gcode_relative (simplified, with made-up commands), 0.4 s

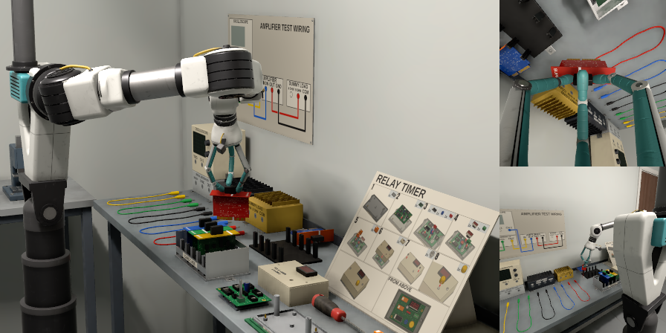R 503 -56 163, 21 30 -93, -43 88 18, 40, tips 0 -24 201, 20 13 200, 27 -16 165. Base. Camera -434 -2036 676, 44 87 -21, 89 -45 0

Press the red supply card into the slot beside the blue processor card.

G91 G1 X-17.0 Y0.3 Z4.4 A-0.4 B0.0 C29.3 S35.7
